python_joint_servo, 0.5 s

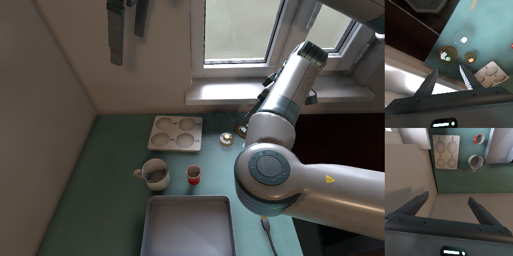R joints 110 6 -86 45 -93 92 -142, 832 -71 1288, 35 0 -94, 0 100 0, 128. L joints 81 -2 -86 112 64 -93 75, 464 -179 1004, 26 -19 -95, 59 81 0, 70. Torso joints 761. Camera 584 348 1515, 14 -62 -77, -98 -19 -3
right.servo_j([1.917, 0.110, -1.503, 0.782, -1.625, 1.608, -2.472])
right.gripper.move(0.128)
left.servo_j([1.410, -0.037, -1.500, 1.951, 1.121, -1.623, 1.314])
left.gripper.move(0.070)
torso.move(0.761)

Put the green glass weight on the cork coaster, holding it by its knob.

right.servo_j([1.917, 0.110, -1.503, 0.781, -1.625, 1.608, -2.473])
left.servo_j([1.417, -0.039, -1.493, 1.954, 1.132, -1.630, 1.317])
